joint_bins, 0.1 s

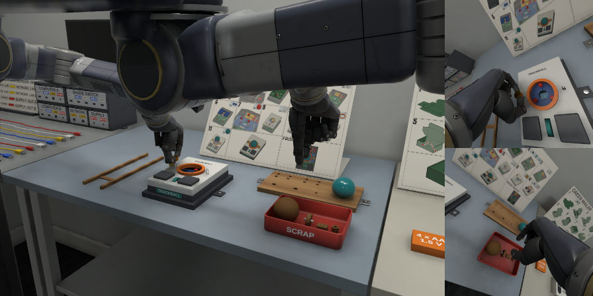R joints 97 100 -87 133 74 -57 45, 370 -294 153, 0 0 -100, 100 0 0, 12, tips 15 28 124, 15 66 126, 6 44 74, -10 40 66, -21 39 59. L joints 19 79 -100 112 41 -99 111, 425 46 57, 0 0 -100, -95 -30 0, 5, tips 18 -32 106, 18 -60 108, 7 -45 63, -10 -43 56, -22 -42 51. Torso joints 518. Base. Camera -270 -466 382, 83 45 -32, 48 -88 0

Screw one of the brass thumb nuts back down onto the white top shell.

128 128 128 128 128 128 128 32 128 128 128 128 128 128 128 128 128 128 128 128 128 128 128 128 127 126 128 126 129 129 0 128 128 128 128 128 128 128 128 128 128 128 128 128 128 128 128 128 128 128
